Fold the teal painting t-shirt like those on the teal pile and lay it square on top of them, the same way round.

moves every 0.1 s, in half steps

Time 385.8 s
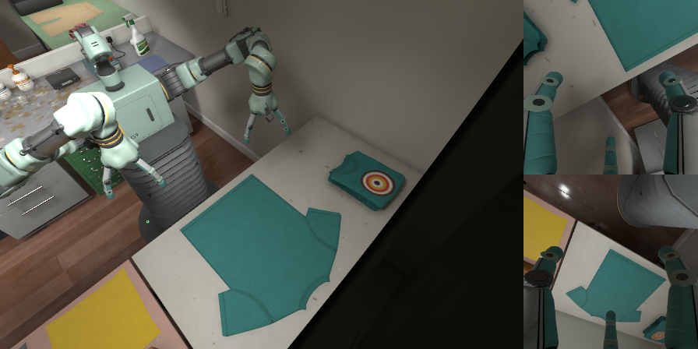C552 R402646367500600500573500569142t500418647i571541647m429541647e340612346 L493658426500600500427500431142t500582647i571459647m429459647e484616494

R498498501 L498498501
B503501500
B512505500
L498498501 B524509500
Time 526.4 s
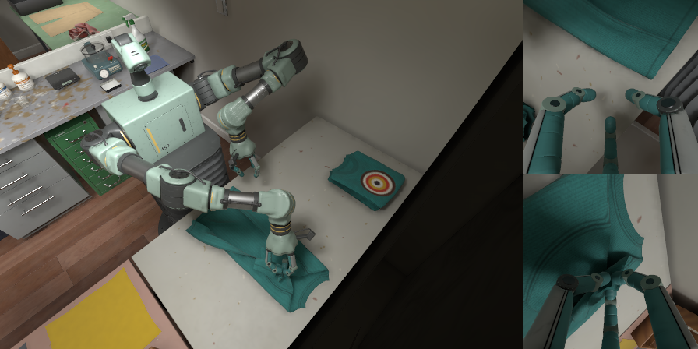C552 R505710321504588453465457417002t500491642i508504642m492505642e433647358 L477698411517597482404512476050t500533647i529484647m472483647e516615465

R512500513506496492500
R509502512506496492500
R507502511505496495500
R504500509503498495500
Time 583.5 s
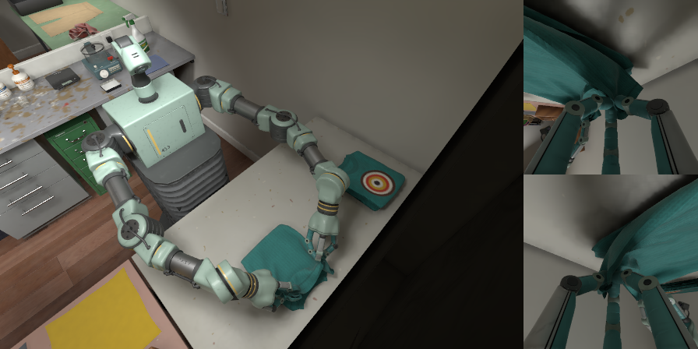C552 R505703302559580510530467589001t500491645i508504644m498507643e408661332 L531703327480575437593534511000t500515644i506499642m497499641e508656427

R498502507 L482500494486518502500
R495502505503498497500 L484500496488516501500
R498500507501498498500 L487500497490514501500
R497500505501498498500 L487500499492514500500
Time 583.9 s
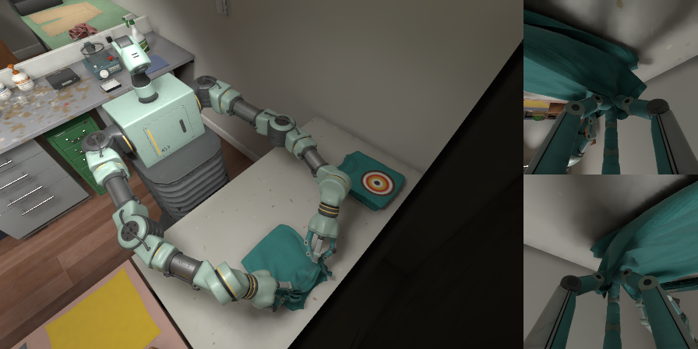C552 R505704303561578512528465590001t500491645i508504644m498507643e407662332 L529703325473570434594535499000t500515644i506499642m497499641e506659424

hold
hold
hold
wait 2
L493496506
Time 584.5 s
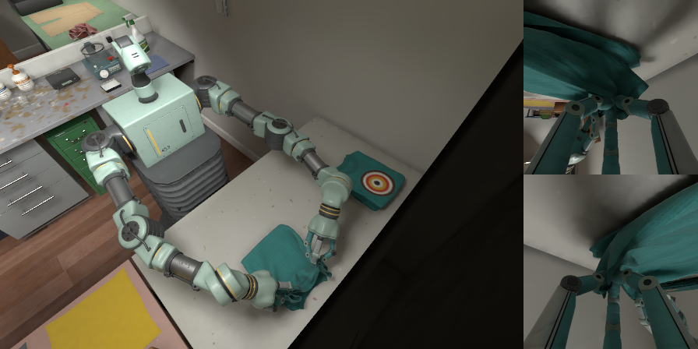C552 R505704303561578512527465590001t500491645i508504644m498507643e408662332 L528703324470569434594535495000t500515643i506499642m497499641e504660421

L493496504
R498498507 L490496503
R498500507 L488496501
R500502506 L484496500
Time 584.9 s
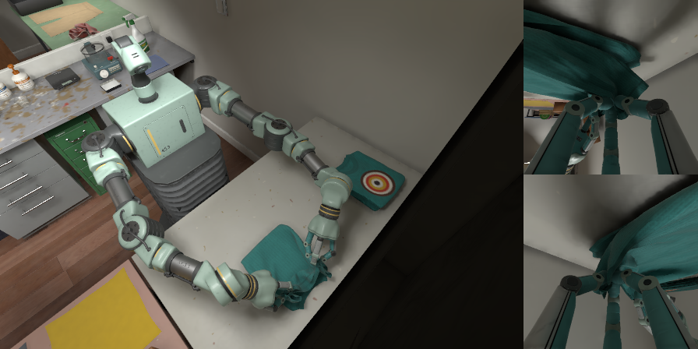C552 R505704303561578512527465590001t500491645i508504644m498507643e408662332 L528703323471569434594535495000t500515643i506499642m497499641e503660421

R500504506 L483498498
R500504506 L483500498
R500504506 L487504499
R500504506 L488506501500498500500
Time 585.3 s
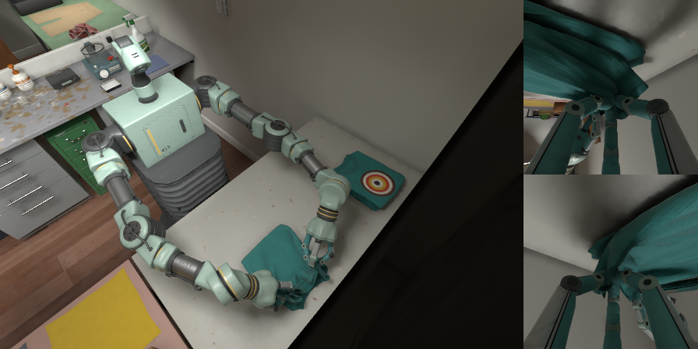C552 R506705303561578512527465590001t500491645i508504644m498507643e408663332 L526704322471569434594535495000t500515643i506499642m497499641e502660420

R500504506 L491510504502496501500
R500506506 L494514508
R500508506499502498500 L499516511502494501500
R499508504 L501516510504494501500
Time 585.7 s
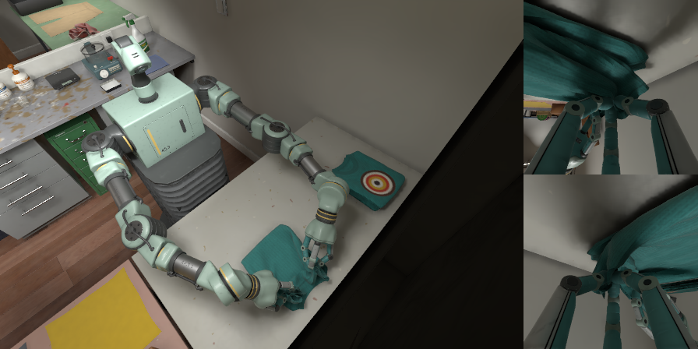C552 R506707304561578512527465590001t500491645i508504644m498507643e409664333 L526706322471570434593536497000t500515644i506499642m497499641e502661419

R497508503 L504514514504490501500
R497508503499502498500 L504512514506490500500
R497508503 L504510515506488500500
R497508503500504500500 L506508515506488500500
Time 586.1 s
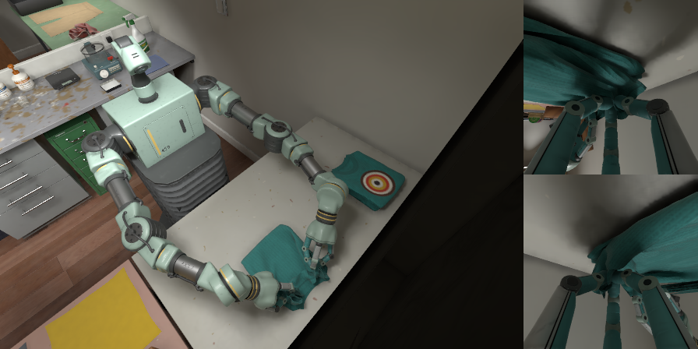C552 R506709303562577511528465589001t500491645i508504644m498507643e408665333 L528709323475572435593536504000t500515644i506499642m497499641e503662421

R496506499501506502500 L506506515506488498500
R494508500501506502500 L508504516506488498500
R494506500501506502500 L508502516506488498500
R494506500498506501500 L510500516506486500500
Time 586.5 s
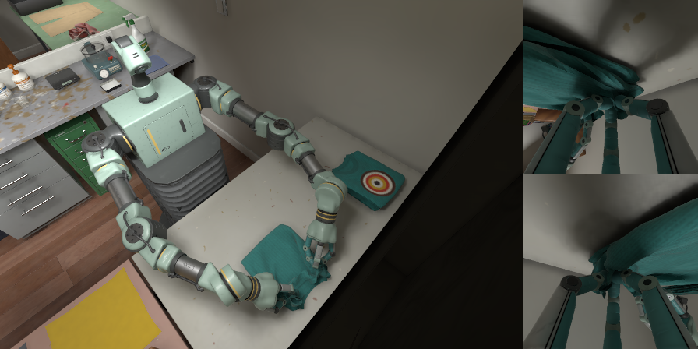C552 R506711303562578510531465588001t500491645i508504644m498507643e408666333 L530711325480574436593535511000t500515644i506499642m497499641e506662424

R493504498498506501500 L510502516506484500500
R493506498501506502500 L508502514506484500500
R493504498502508501500 L507502513504484501500
R494504500502508501500 L507500513504486501500
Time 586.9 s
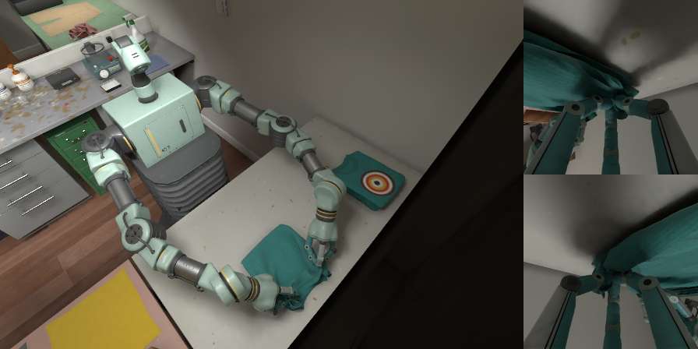C552 R506712302561579507534465587001t500491645i508504644m498507643e408667332 L532712326485576437591535521000t500515644i506499642m497499641e508661427

R494502500501510502500 L505502513504486501500
R492502500501508502500 L503500512504488501500
R494500500502508501500 L503500510504488501500
R494500500502506501500 L504500509502490501500
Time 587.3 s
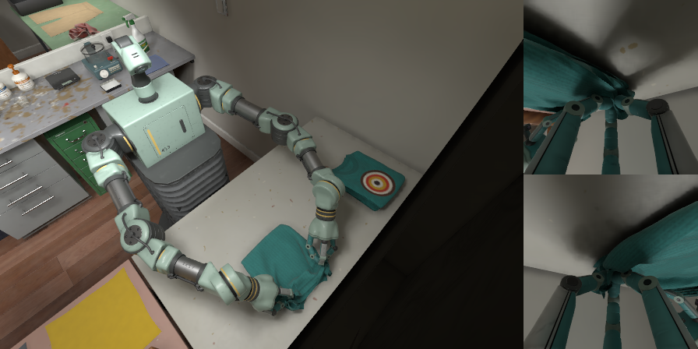C552 R505713301561579505539465585001t500491645i508504644m498507643e407667332 L534712328490578438589535529000t500515644i506499642m497499641e510660428

L502500508502492501500
R497498503500504500500
hold
hold
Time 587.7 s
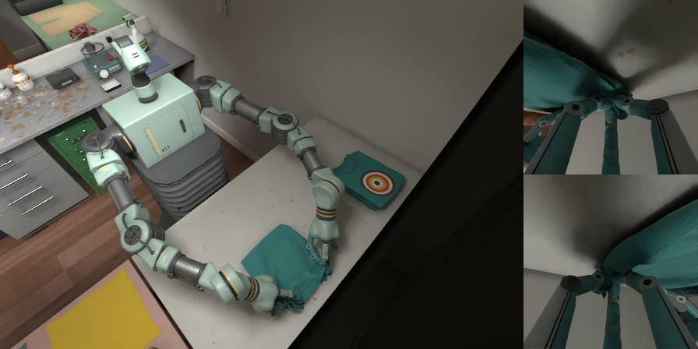C552 R505713300561579504541464584001t500491645i508504644m498507643e406667332 L535713328491578439588535532000t500515644i506499642m497499641e510660429

hold
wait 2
R496496501 L499496504
Rt500525483i471484475m523483478
R496496499t500519488i477487483m517486485 L502496506
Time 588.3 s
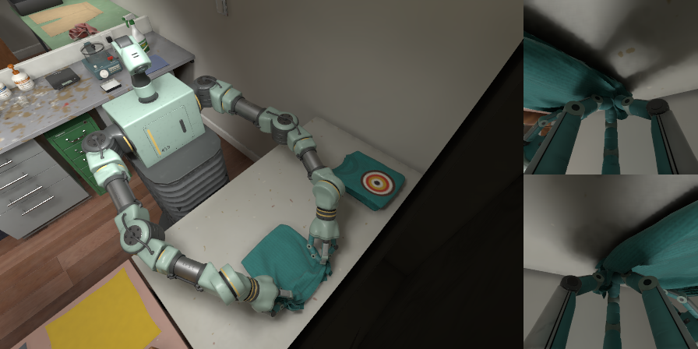C552 R505713300561579504541464584001t500490645i508504644m498507643e406667332 L535713328491578439588535532000t500515644i506499642m497499641e510660429

R494496502t500506497i493496496m503495498 L500496506t500479487i472513477m523513480
R494496502t500496501i504503502m492501503 L500496506t500482490i476511481m520511484
R494494502t500493501i508505503m488503504 L498496507t500483491i477510483m519510486
R494496502t500492501i509505503m486504504 L498494507t500487494i484506490m512506492
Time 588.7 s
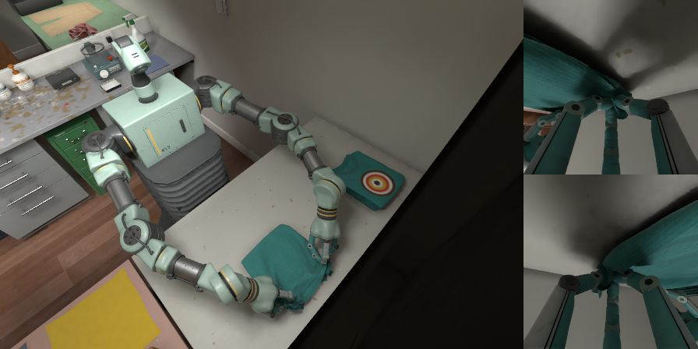C552 R505713300561579504541464584008t500486646i510506645m492508645e406667332 L535713329491578439588535532001t500515644i506499643m497499641e510660429

R494494502m489502502 Lt500497499i499498499m498498500
Rt500496500i504502500m494501501 Lt500504502i510492503m488492504
R495494503m498500500 L497494505t500505502i512491504m486491505
Lt500506503i513491504m487492505
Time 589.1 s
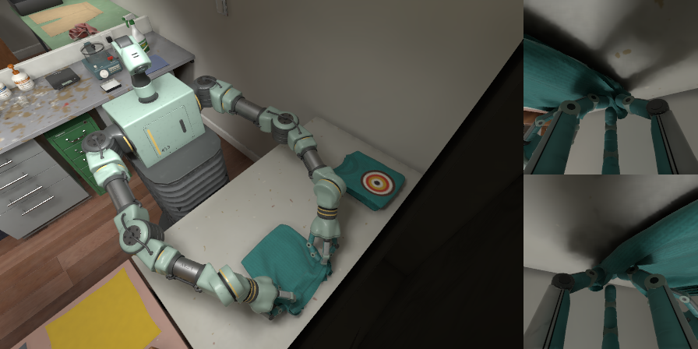C552 R504713299561579504541464584024t500480647i517510647m482510647e406667331 L536712329491578439588535532015t500518646i513493645m488493645e510660429

Rt500497500i503502500m498502500 Lt500505501i508495502m492495502
Li503498500
R497494503t500497500i503502500m497502500 L497494503t500503500i502499500m497498500
Rt500497500i503502500m497502500 Lt500503500i502499500
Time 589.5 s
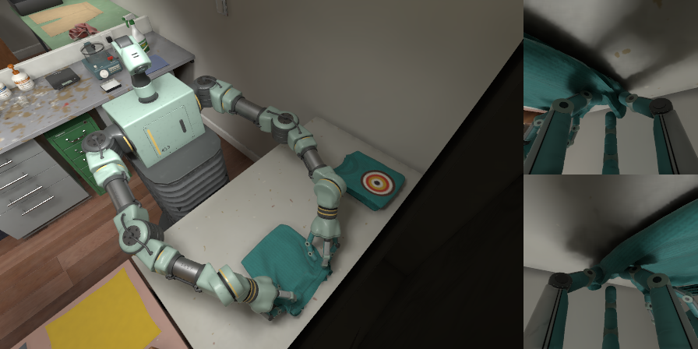C552 R504712299561579504541464584029t500477647i519511647m480511647e406667331 L536712329491579439588535532030t500523647i520489647m480489647e510660429

R497490503500498500500 L495490503
R495486505496494501500 L495486505501504498500
R495478503495490503500t500499500i501501500 L496478507502508493500t500501500i501499500m499499500
R493474504491488504500i501500500 L498474509506512490500t500501500
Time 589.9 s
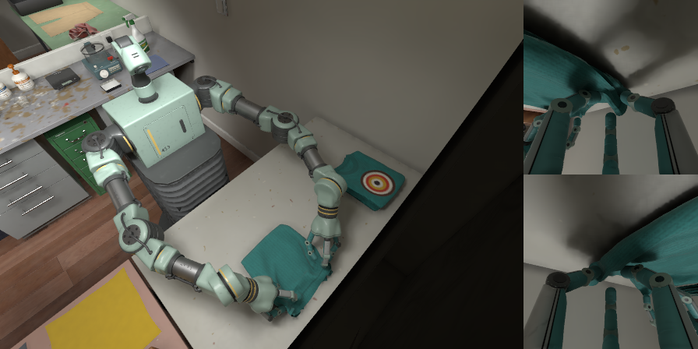C552 R504711299560580504539466585034t500475647i522513647m478513647e406666331 L536710329491579439589534531034t500525647i521488647m479488647e510659429

R491470504491486506500t500499500i501500500m499500500 L496470509506514490500t500501500i501499500m499499500
R489468507489482507500t500499500i501500500 L495468512507518488500t500501500
R487466507487480507500t500498500i501501500m498501500 L493466512507518488500t500501500i502499500m499499500
R486464510486478508500t500499500 L491466515509520485500t500501500
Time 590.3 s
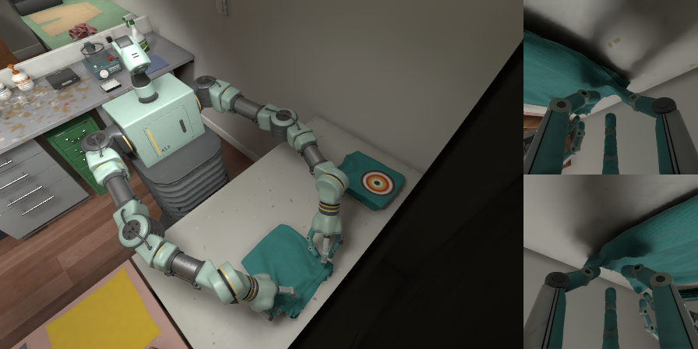C552 R503706300557582505532472591036t500474647i523513647m477513647e408661332 L536706330491582443593527523036t500526647i522487647m478487647e509654427

R482466511484478510500t500498500i502501500 L490466515509522485500t500502500m498499500
R481464513484476510500t500499500 L486464518508524483500
R480466518484476510500t500499500m499501500 L483466521510524483500i501500500
R479466522484474510500t500499500 L479466524510524483500t500501500
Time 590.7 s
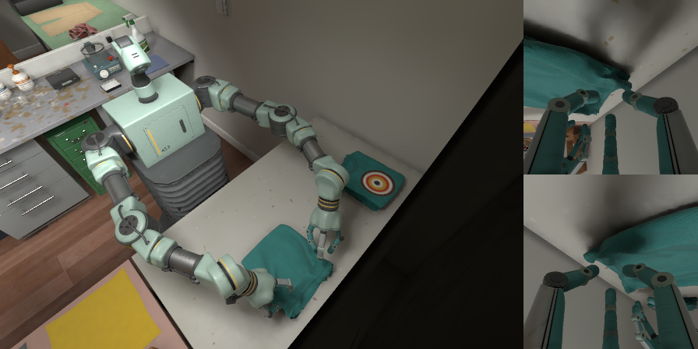C552 R501701301551586505520482596040t500472647i524514647m476514647e408656332 L534700333491585449598517512040t500528647i524486647m476486647e509649427

R476468525484474510500t500498500i501501500m499501500 L476468525510524483500t500501500i502499500m499500500
R474470527482472511500t500499500 L472470528510526483500t500501500
R473474530482472511500t500498500i502501500m498501500 L470474529509526481500t500502500m498499500
R471476532482472511500t500499500 L469478531509526481500
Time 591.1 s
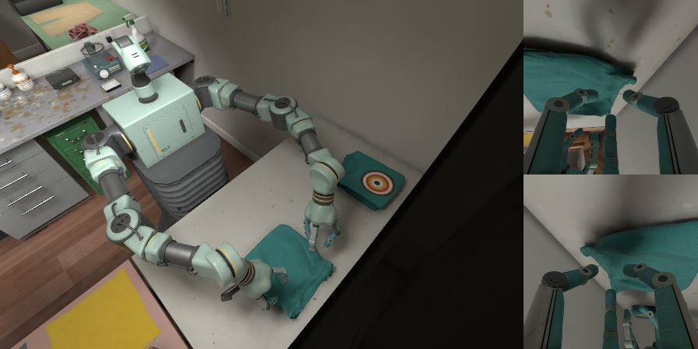C552 R497696305545589503505494600042t500471647i525515647m475515647e405652330 L531696337493589455600507498042t500529647i526485647m475486647e510644430

R470478537485474512500t500498500 L465480532509526481500t500502500i501499500
R469482541485474512500t500499500 L464482534510526483500
R468484542484474510500t500499500i501501500m499501500 L461484533510524483500t500501500i502499500m499499500
R468488544484474510500 L459488533510524485500
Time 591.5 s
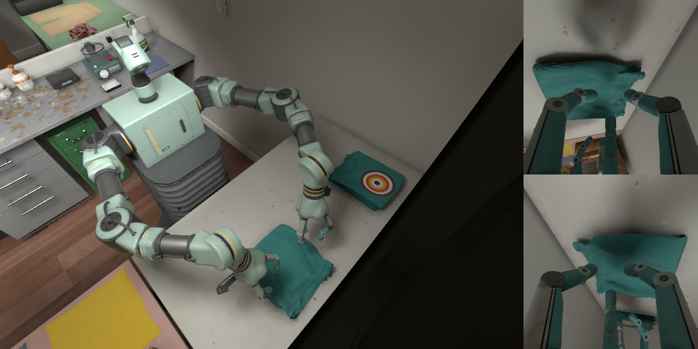C552 R492693311538592501490503599045t500469647i526515647m474515647e401648328 L525693342496592461598496483046t500531647i527485647m474485647e512638434

R468490542484476510500t500499500i501501500 L459490533510522485500t500501500m498499500
R470492543486478510500 L459492533509522485500
R471494541488480509500t500499500i501500500m499500500 L461494533509520485500t500501500
R473496538487480507500 L463496531507518488500
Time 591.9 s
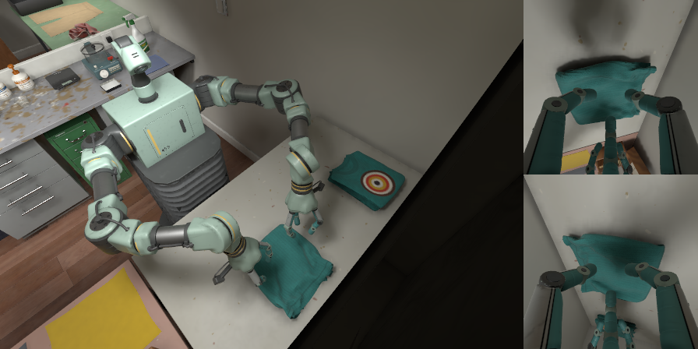C552 R487692318533594498476511596048t500468647i527516647m473516647e397645326 L518692347500594466595489470048t500532647i528484647m472484647e513633438

R475498538489482507500t500499500i501500500 L464496528507516488500t500501500i501499500
R476500535489484507500 L465498526506516490500
R477500531491486506500 L471500524506514492500
R485498521 L480500518
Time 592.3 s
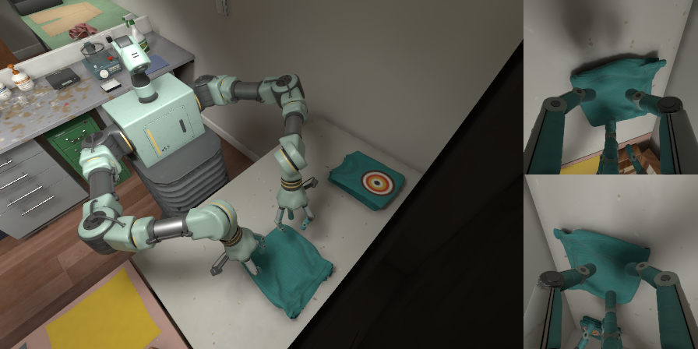C552 R483693323530595495466516593049t500467647i528516647m472516647e395643325 L513692352503595470590484460050t500533647i528483647m472484647e513630440

L490498509501504498500
R497498505 L495498503
hold
hold
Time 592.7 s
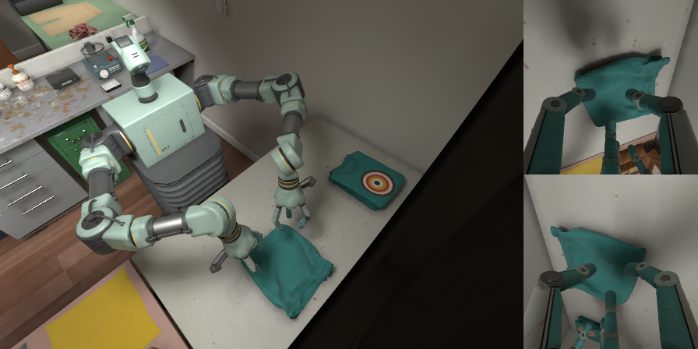C552 R482693325529596494464516592049t500467647i528516647m472516647e394642325 L512692353504595470590483459050t500533647i529483647m472484647e513630441

hold
hold
R501496502 L500496500
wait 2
R500498500
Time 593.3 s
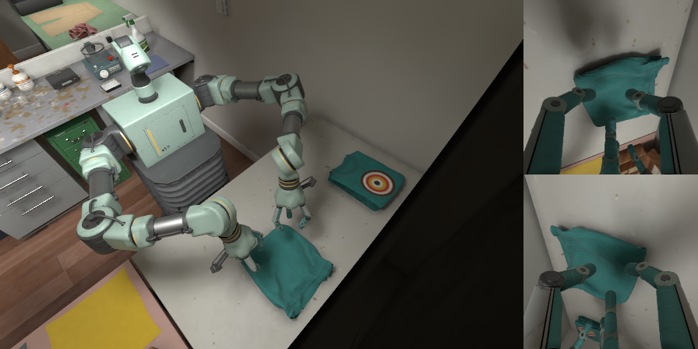C552 R482693325529596494464516592049t500467647i528516647m472516647e394642325 L512692352504595470590484459050t500533647i529483647m472484647e513630441

hold
hold
hold
R492500508498496501500 L491500506501502498500
R488502516497494503500 L485504512503506495500
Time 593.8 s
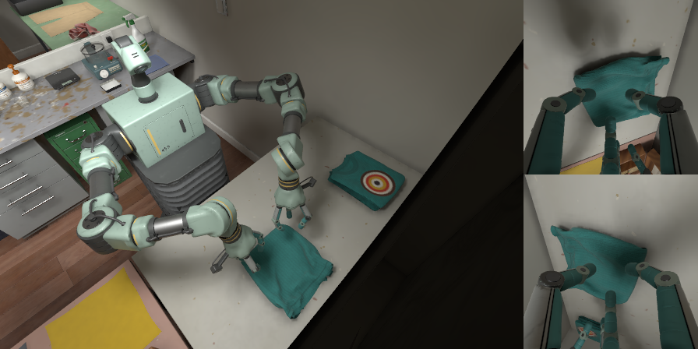C552 R482693325529596494464516592049t500467647i528516647m472516647e394642325 L512692352504595470589483459050t500533647i529483647m472484647e513630441

R483506521493490506500 L478508518504510493500
R480510526493488506500 L472510520506512492500
R479516528491486506500 L471514522506514492500
R479520528491486506500 L469518523508514492500
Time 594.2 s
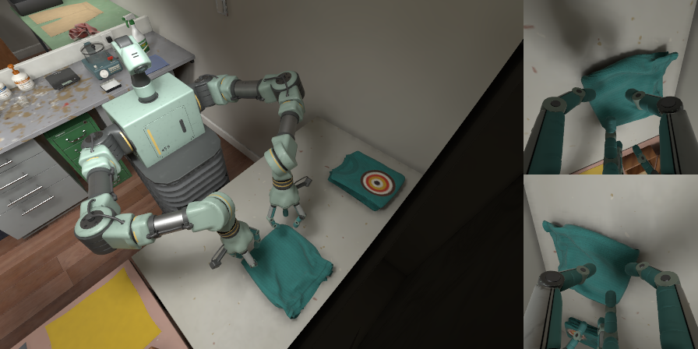C552 R479695328526596493457519588049t500467647i528516647m472516647e393642325 L508694355506596473586481452050t500533647i529483647m472484647e513629441

R479524528490484509500 L469524523508516490500
R480528528490484509500 L470528520510516489500
R482532527490482509500 L472534520509518487500
R484536525490482509500 L474536517507518488500
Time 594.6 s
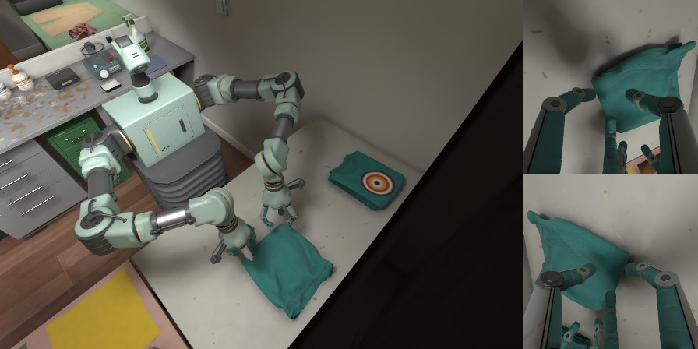C552 R476700333523597489448522583049t500467647i528516647m472516647e393642325 L503699359510597477580479443050t500533647i529483647m472484647e512628440

R485538522490482509500 L475540515508518490500
R487540520490484509500 L479540514508516490500e490506478
R490540515489486507500 L484540510508514490500
R491538513491486506500 L488536509506514490500
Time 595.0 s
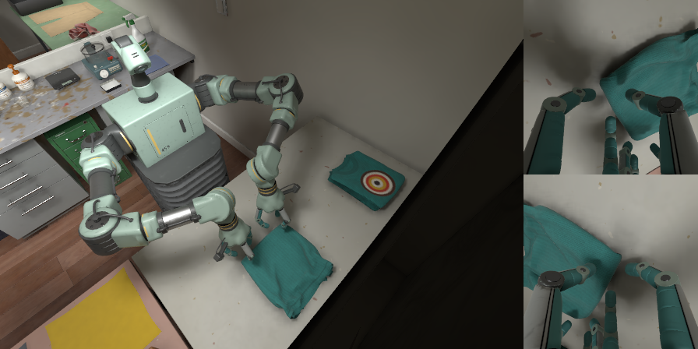C552 R474707336519597485439523576049t500467647i528516647m472516647e395644325 L500707361514597480572476435050t500533647i529483647m472484647e511629438

R494534510491488506500 L489534507504512493500
R496528509493490506500 L491530506505510495500
R498518507 L495518503
L497508503501504498500
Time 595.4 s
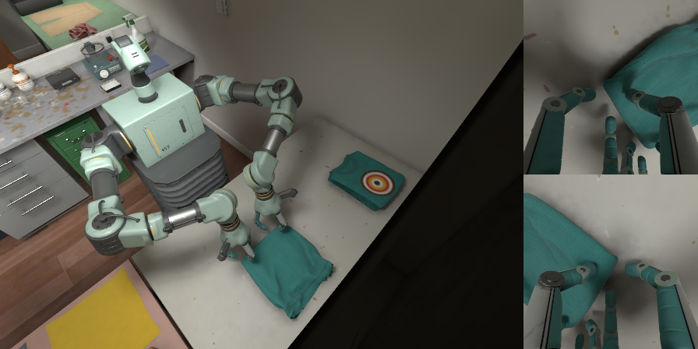C552 R473713337517597482434524571049t500467647i528516647m472516647e397646326 L499712362516597482567476430050t500533647i529483647m472484647e510631435

hold
hold
hold
R498500501 L499500502
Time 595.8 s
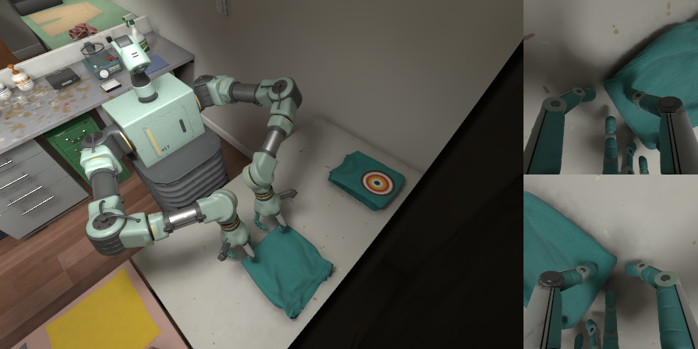C552 R473713337517597482434524571049t500467647i528516647m472516647e397646326 L498712362517597482566475429050t500533647i529483647m472484647e510631435

R498504501 L498504501
R500508500502500501500 L498508501502500501500
R500510500 L498512501
R500510500 L501512502
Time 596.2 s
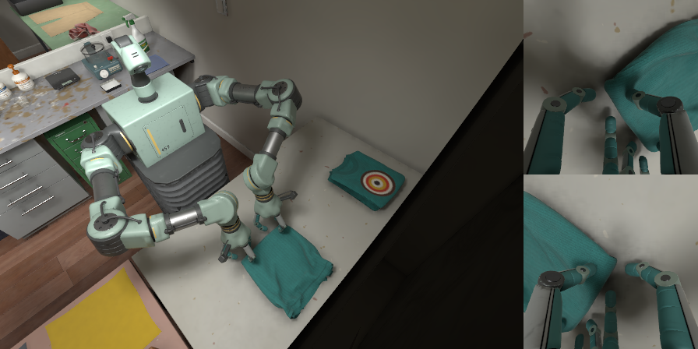C552 R473715337516597483433523571049t500467647i528516647m472516647e397647326 L498714362516597483566477429050t500533647i529483647m472484647e510632435

R501512502 L501514502501498502500
R499512502501500502500 L501512502
R499512502 L499512502502500501500
R498510501502500501500 L498512501502500501500
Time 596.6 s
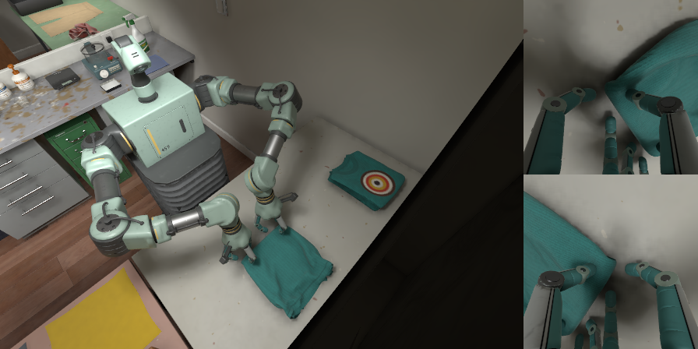C552 R473717337515597484433522571049t500467647i528516647m472516647e397648326 L499717362515597484567478429050t500533647i529483647m472484647e511634434

R500508500t500501499i498499499m502499499 L498510501t500498499i498501499m503501499
Rt500502500i499500500m501500500 Lt500498500m501501500
R500500500t500503500i498499500m502499500 L500500500498500499500t500497500i497502500m502501500
R500500500498500499500t500505499i494496498m507496498 Lt500495499i494504498m506504498
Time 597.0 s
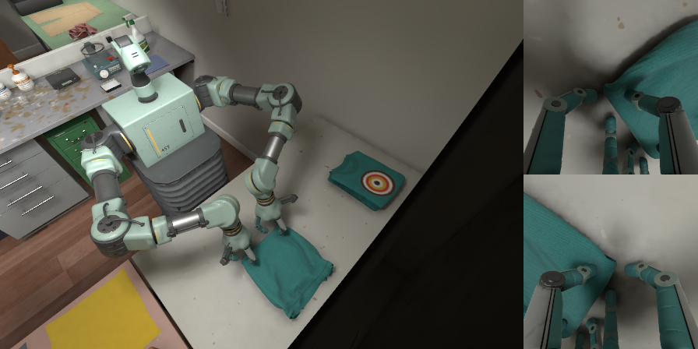C552 R473718337515598484433522571046t500469647i527515647m474515647e397649326 L499718362515598484567478429045t500531647i526485646m474485647e510635433

Rt500511496i485491494m516491494 L502498499t500489496i486508495m515509494
R501500498497500497500t500519493i476486489m524486488 L502498499498500499500t500482493i478513490m523513489
R499498498497500497500 L502498499497500497500i482510492
R499496498t500516494i483490491m517490491 L500498500t500505503i505497504m495497504
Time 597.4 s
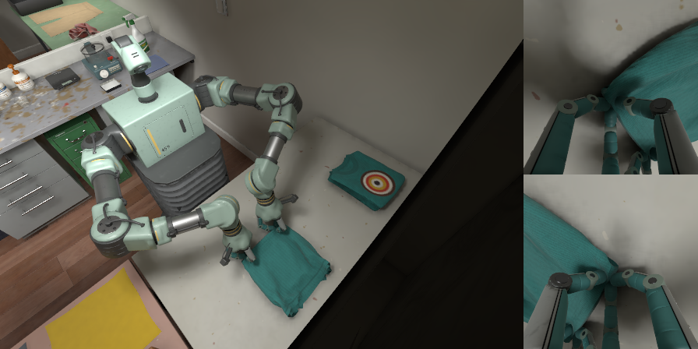C552 R474718336517597483434524571002t500486641i506503638m495503637e397650326 L499718361517597483567476429005t500515641i507496639m494496638e511635434

R500496500495500497500t500507498i493497498m507496498 L500498500497500497500t500503503i504498504m496498505
Rt500502501i499500502m501500502 L500498500497500497500t500499501i500500502m500500502
R502498499495500497500t500501501i501502502m500500502 L500498500497500497500t500493498i494504497m506504497
R502498499497500497500t500499501i503503503m497502503 L500498500495500497500i494504498m506504498
